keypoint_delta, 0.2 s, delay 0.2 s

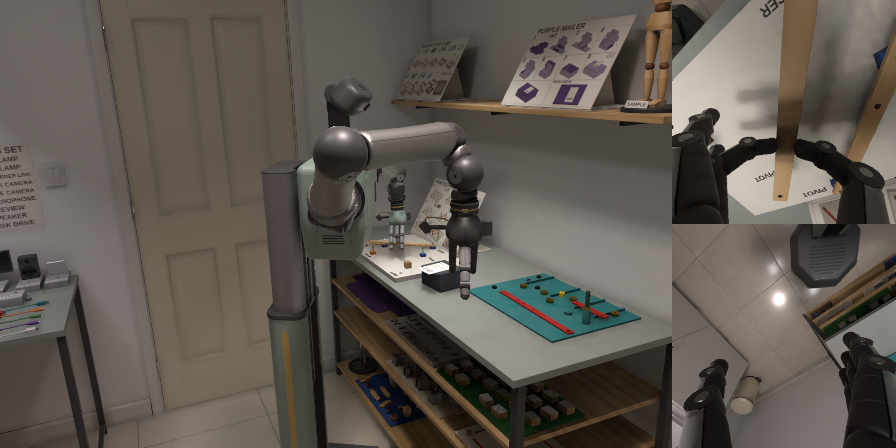R 256 449 1108, 0 100 -1, 19 1 98, 126, tips 0 -75 145, 23 74 147, 0 74 147, -23 74 147. L 238 723 2227, 4 99 -10, 30 9 95, 15, tips 0 19 129, 23 -78 145, 0 -14 131, -23 -78 145. Base. Camera 800, -1 27 96, 100 5 0

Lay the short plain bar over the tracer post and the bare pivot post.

R498500499501500500501500500 L500506500498499486507502514t500491495i500500500m500513492 B500500500
